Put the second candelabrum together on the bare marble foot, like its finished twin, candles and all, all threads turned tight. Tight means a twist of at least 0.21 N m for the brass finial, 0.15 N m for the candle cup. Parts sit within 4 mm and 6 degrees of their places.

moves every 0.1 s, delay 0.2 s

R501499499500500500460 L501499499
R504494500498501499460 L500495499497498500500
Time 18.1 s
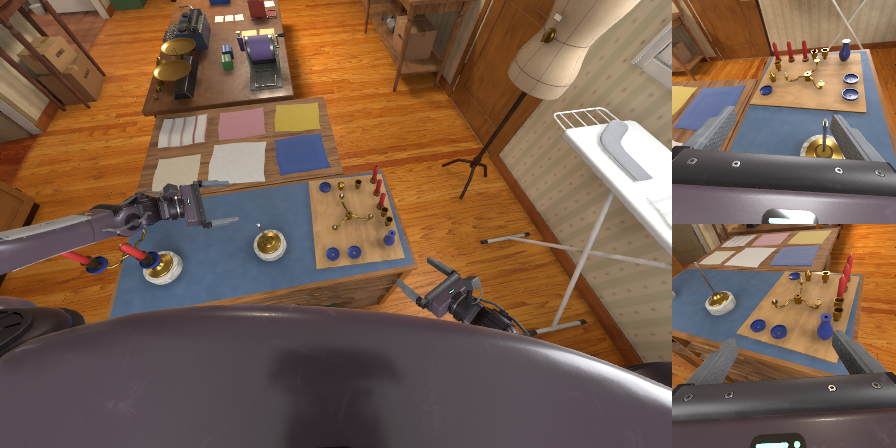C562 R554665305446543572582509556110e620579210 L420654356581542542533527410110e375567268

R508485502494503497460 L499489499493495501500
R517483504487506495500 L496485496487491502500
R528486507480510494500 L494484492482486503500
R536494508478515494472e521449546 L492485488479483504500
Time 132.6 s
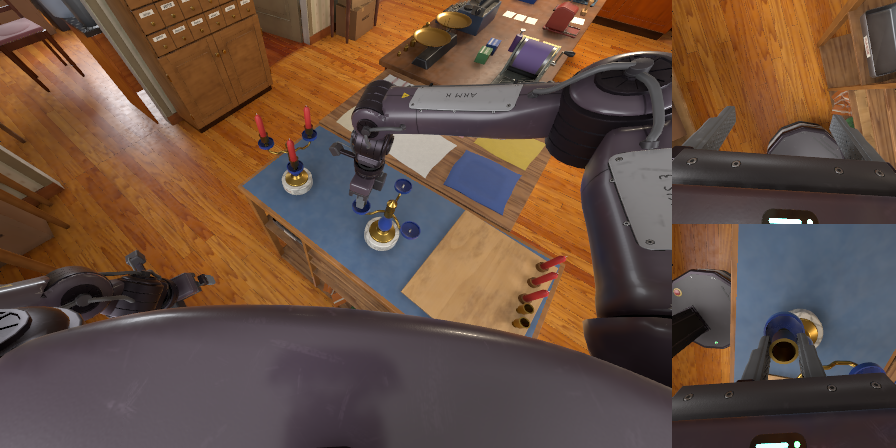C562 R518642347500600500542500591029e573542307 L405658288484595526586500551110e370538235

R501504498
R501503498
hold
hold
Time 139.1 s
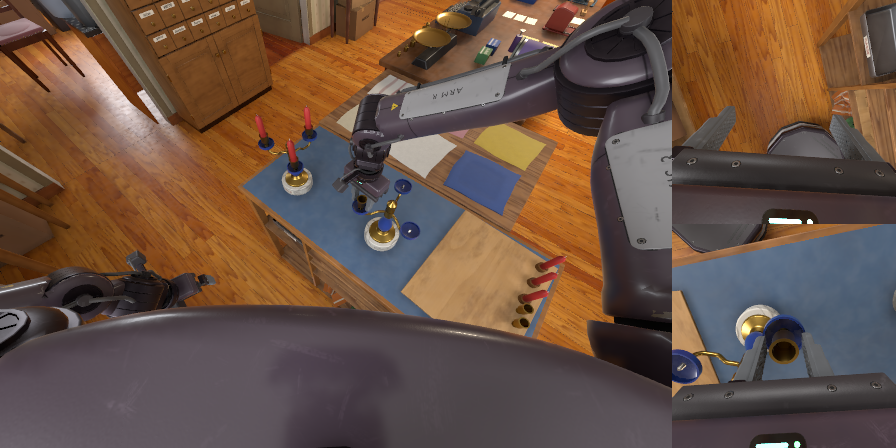C562 R518644347500600501427499568040e565530306 L405658288484595526586500551110e370538235

R501499500500500500492
hold
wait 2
R501499500500524500500
R501499500500547500500
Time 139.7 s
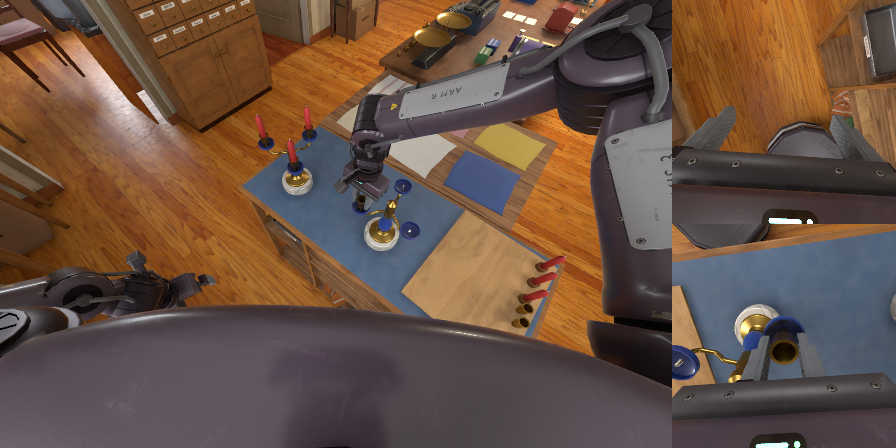C562 R518644347500600500425500566030e564530307 L405658288484595526586500551110e370538235

R501499499500554501500
R502499499500555500500
R502499499500555500500
R502500499501554500500
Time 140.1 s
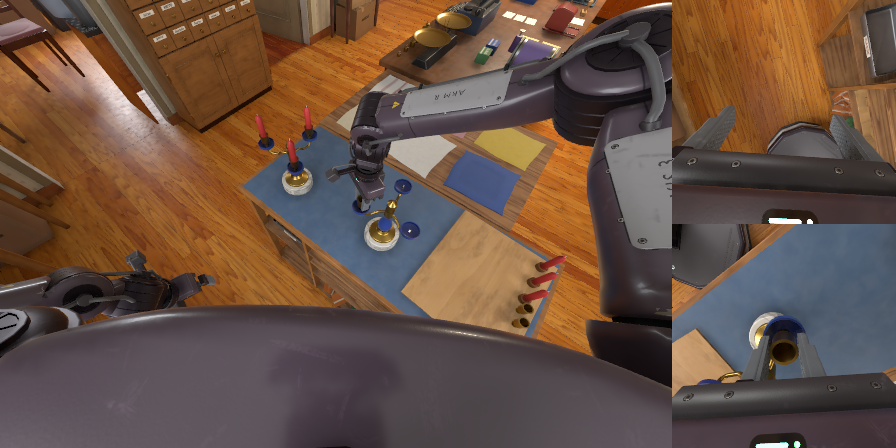C562 R518644347500600500471500596030e568535307 L405658288484595526586500551110e370538235

R502500499500554500500
R502500499500555500500
R501500499500555500500
R501500499500554500500
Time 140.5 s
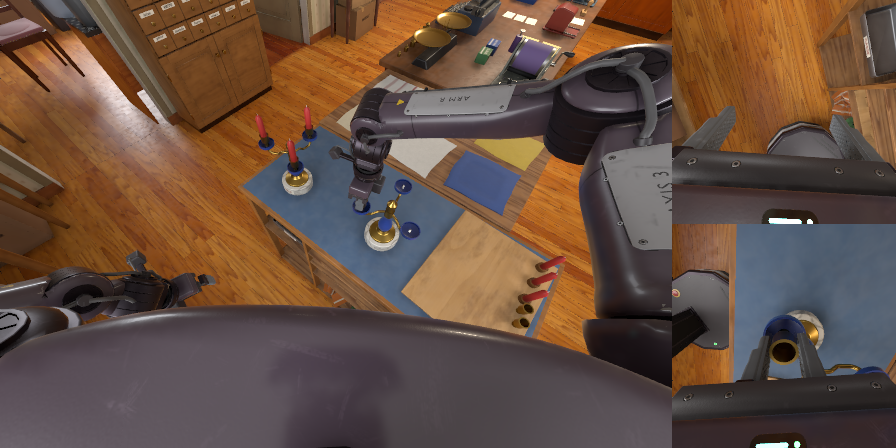C562 R518644348500600500551500586030e572542307 L405658288484595526586500551110e370538235

R501500498500554500500e500510500
R501500498500555500500e498503500
R501500498500555500500e497499501
R501500498500554500500e498501501
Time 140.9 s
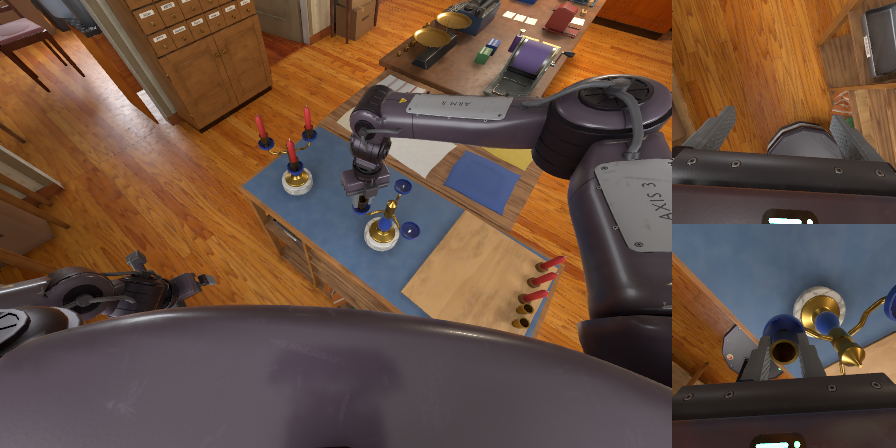C562 R518645348501600500598499520030e573548307 L405658288484595526586500551110e370538235

R501500498500554500500e497500500
R501500498500555500500e498501501
R501500498500555500500e498500501
R501500499500554500500e497499500
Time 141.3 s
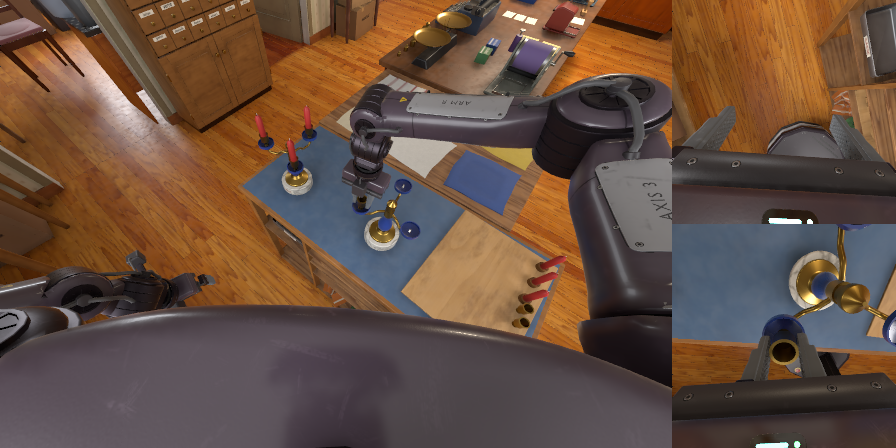C562 R518644347501600500581499441030e573548307 L405658288484595526586500551110e370538235

R500500499500554500500e497501500
R500500499500555500500e498502501
R500500499500555500500e498502500
R500500499500554500500e498501500
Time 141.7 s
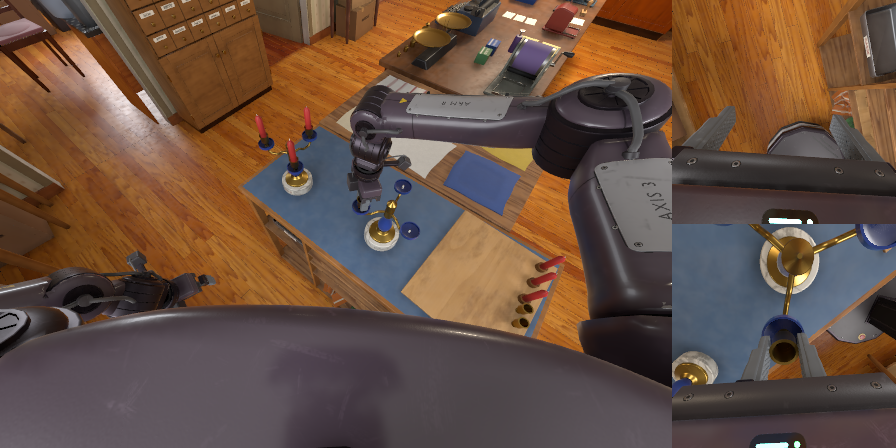C562 R518645348500600499511499401030e573548307 L405658288484595526586500551110e370538235

R500500499500554500500e499503501
R500500499500555500500e499502501
R501500499500555500500e500503501
R501500500500551500511e498499500
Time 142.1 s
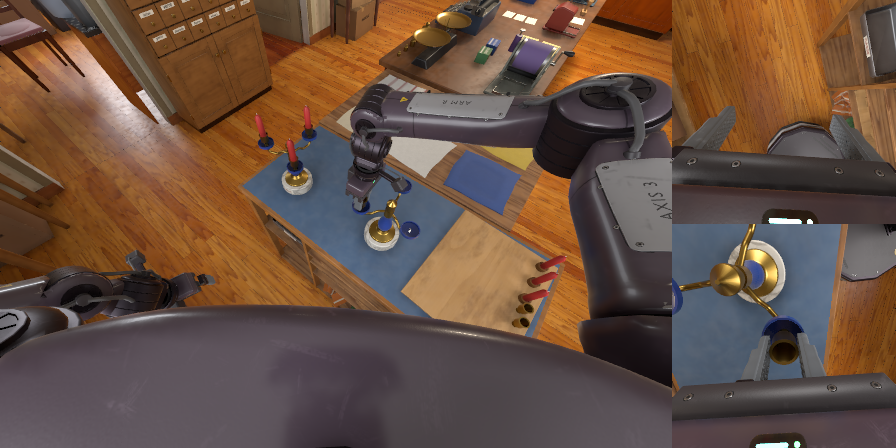C562 R518644347500600499434499425030e573548307 L405658288484595526586500551110e370538235

R501500500500532500500
R501500500501512500500
hold
R501499499500500500500
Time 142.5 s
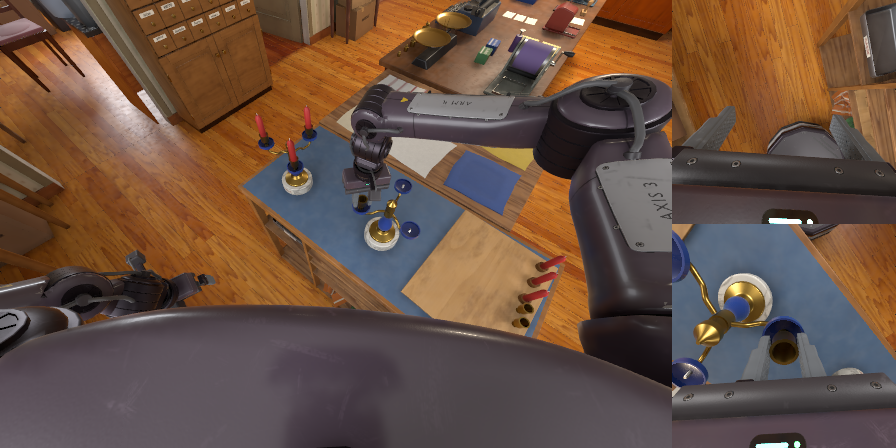C562 R518644347500600499401500485030e573548307 L405658288484595526586500551110e370538235

hold
hold
hold
hold
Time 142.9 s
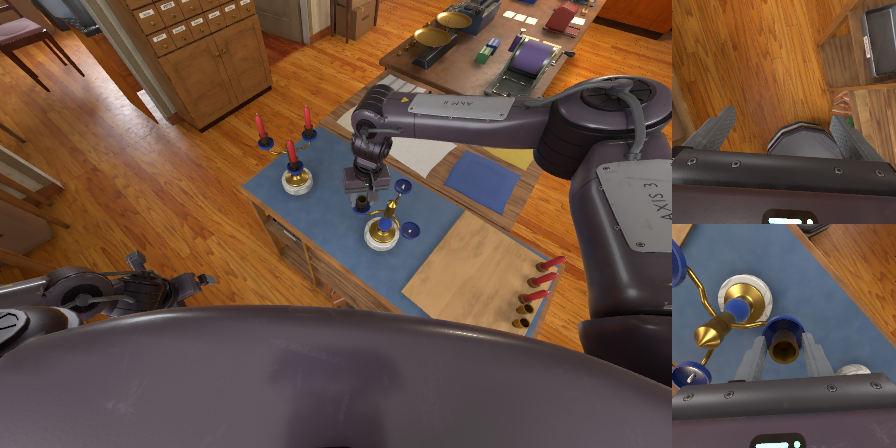C562 R518644347500600499401500487041e574548307 L405658288484595526586500551110e370538235

R501500499
hold
hold
R501499499500477500500
R501499499500454500500
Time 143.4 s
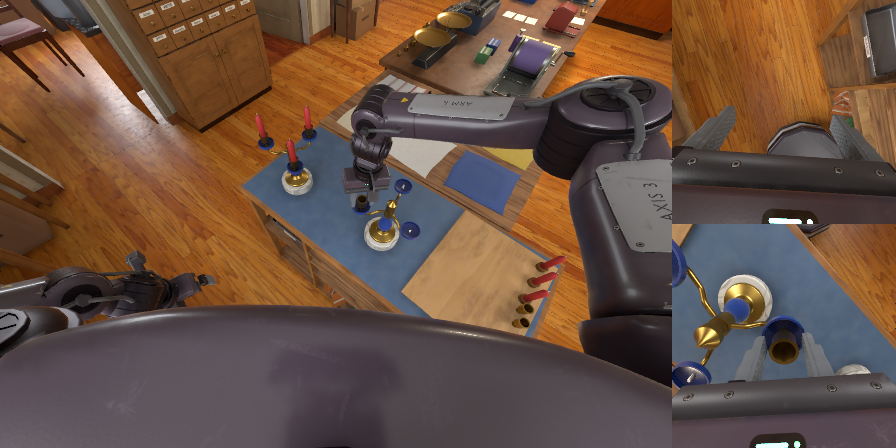C562 R518644347500600499401500487041e574548307 L405658288484595526586500551110e370538235

R501499499500446501500e493485501
R501499499500446500500
R501499499500446500500
R501499498500445500500e491485500
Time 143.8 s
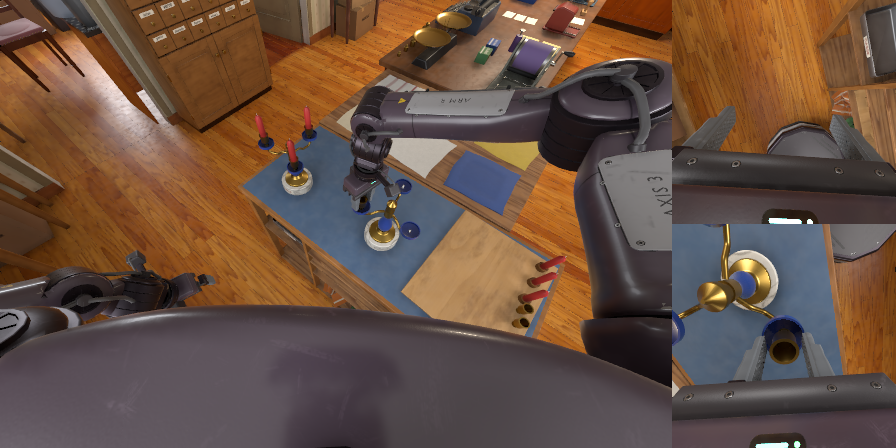C562 R518645348500600499429499429041e572544307 L405658288484595526586500551110e370538235

R501499498500445501500
R501499499500446500500
R501499499501446500500
R501499499500445500500e494494500
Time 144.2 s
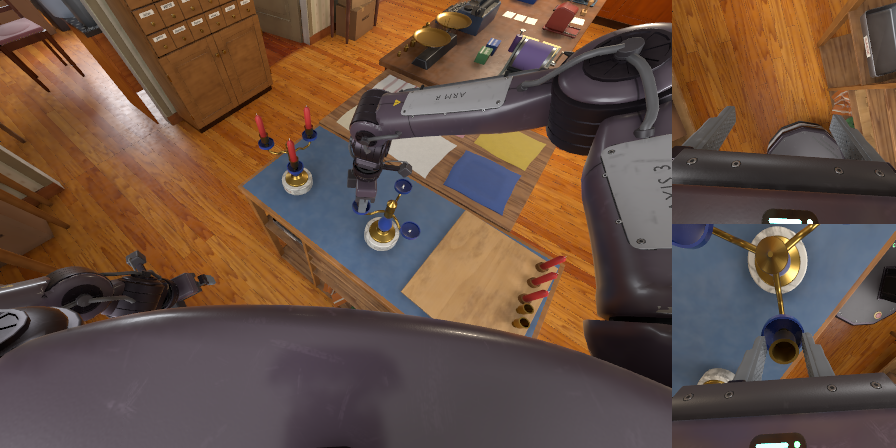C562 R518645347500600499505499400041e569537307 L405658288484595526586500551110e370538235

R501500499500445500500e497498500
R501500499500446501500e500501500
R501499499500446500500e502502500
R502499499500446500500e498503501
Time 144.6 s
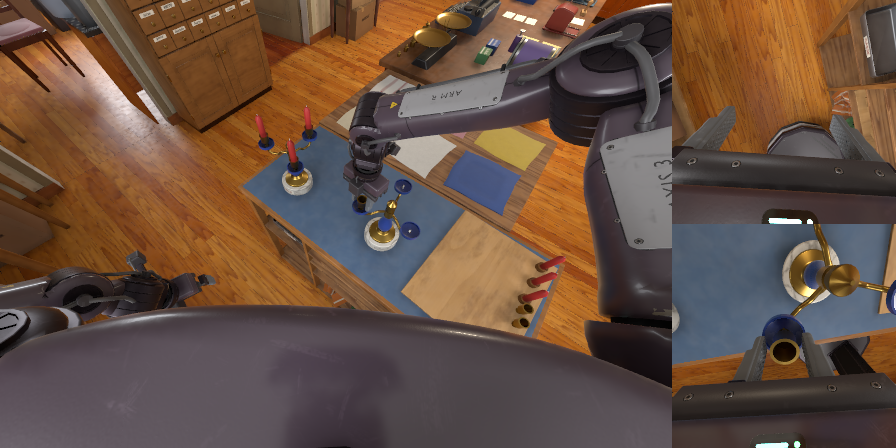C562 R518645347501600500577499437041e566534307 L405658288484595526586500551110e370538235

R501500499500445500500e499500500
R500499499500445500500e500501500
R500499499500446500500
R501500499500446500500e498498500
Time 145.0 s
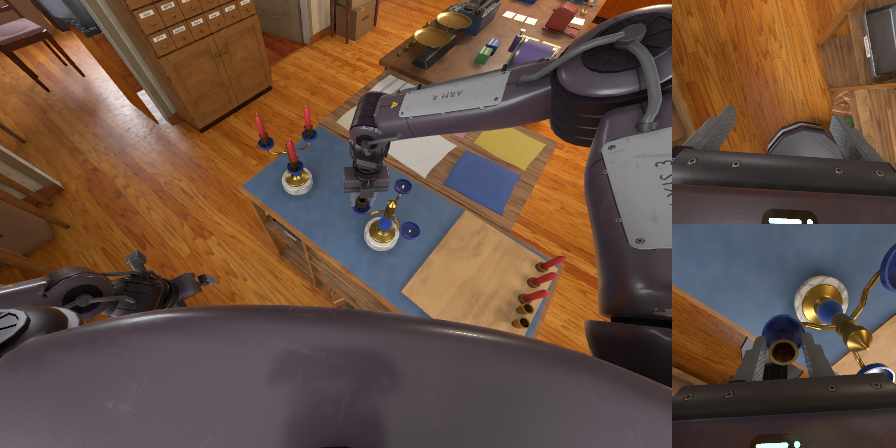C562 R518645347501600500599499514041e567534307 L405658288484595526586500551110e370538235

R501499498500445501500e502501500
R501499498500445501500e503502500
R502499499500445500500e500501500
R501500499500446500500e497502501
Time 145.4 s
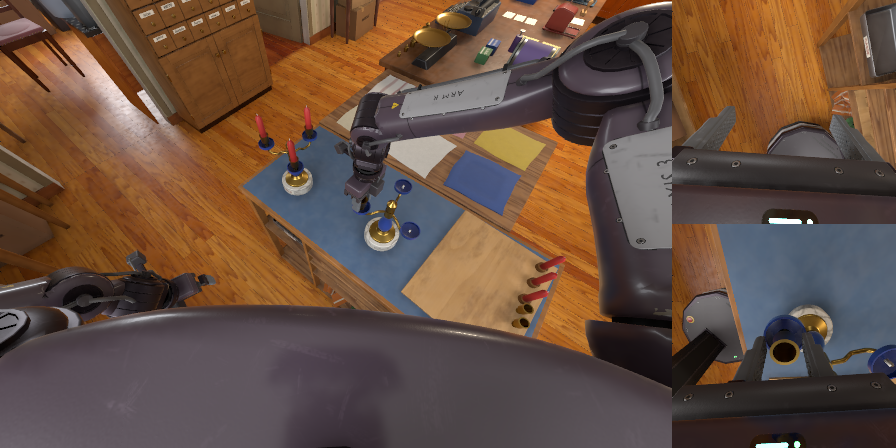C562 R518645347500600500556500583041e567534307 L405658288484595526586500551110e370538235

R501499499500446500500e498503501
R501499499500445500500e500501500
R501500499500445500500e497499500
R501499498500449500484
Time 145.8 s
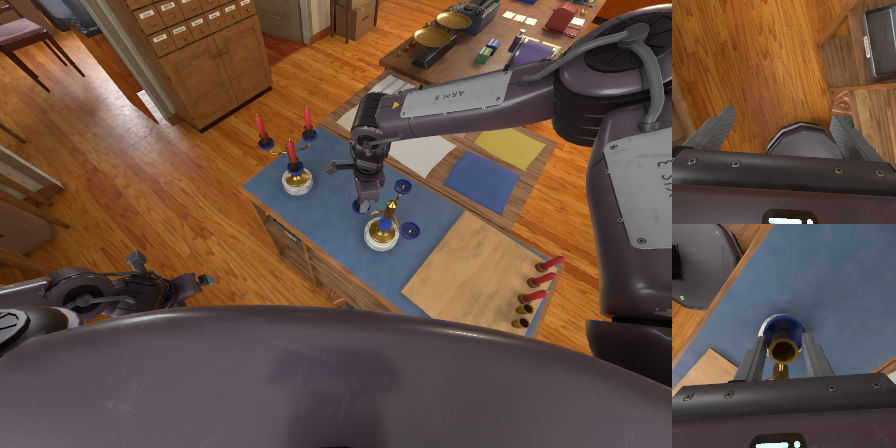C562 R518645347500600500477500597041e567534307 L405658288484595526586500551110e370538235

R501499498500468500500
R501499499500488500500
hold
hold
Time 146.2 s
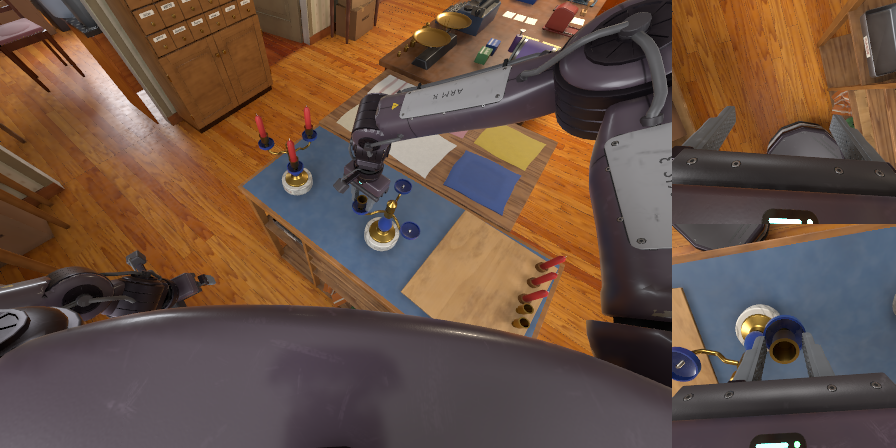C562 R518645347500600500426500567041e566532307 L405658288484595526586500551110e370538235

hold
hold
R501500499501500500492
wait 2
R501500499500524501500
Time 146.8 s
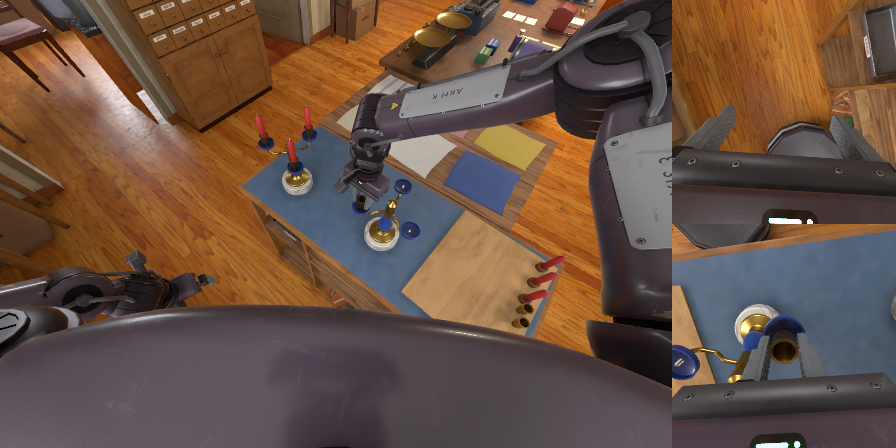C562 R518645347500600500425500566030e565532307 L405658288484595526586500551110e370538235

R501500499500547501500
R501500499500554500500
R501500499500554500500
R501500499500555500500
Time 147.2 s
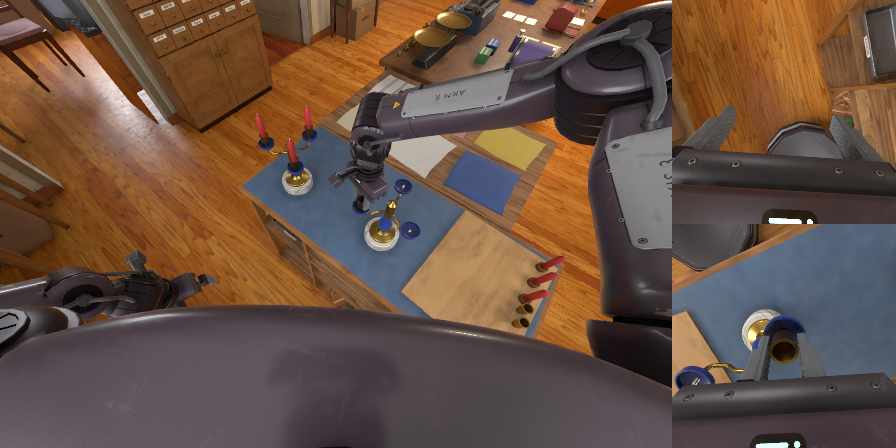C562 R518645347500600500444500583030e568535307 L405658288484595526586500551110e370538235

R501500499500555500500
R501500499500554500500
R501500499501554500500
R501500499501555500500
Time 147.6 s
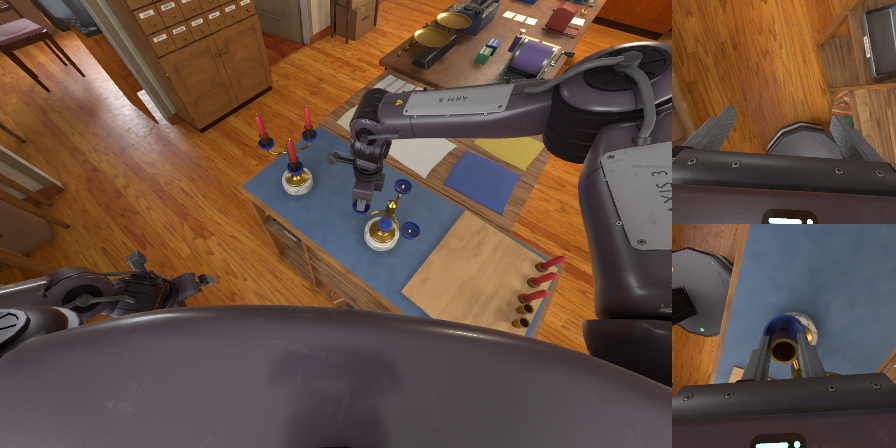C562 R518645347500600500523500597030e571542307 L405658288484595526586500551110e370538235

R501500499500555500500e500511500
R501500499500554500500e498504501
R501500499500554500500e498499502
R501500499500555500500e497501501
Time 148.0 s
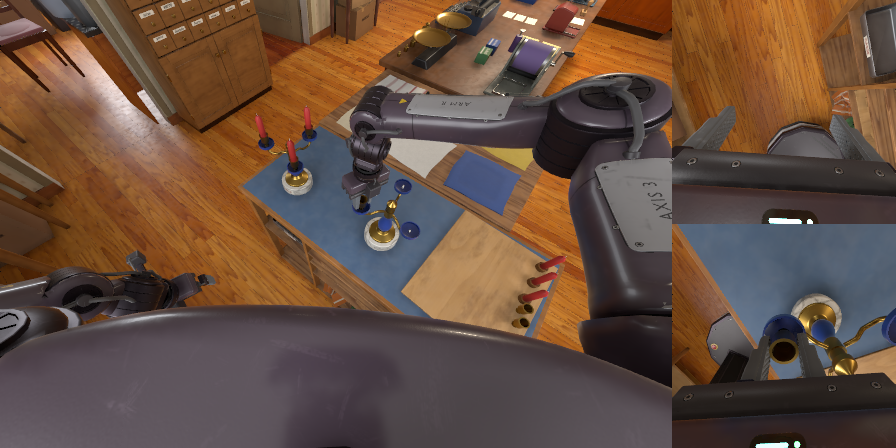C562 R518645347501600500592499539030e573548307 L405658288484595526586500551110e370538235

R501500499500555500500e498501501
R501500499501554500500e498499501
R501500499501554500500e499500501
R501500499500555500500e498501501
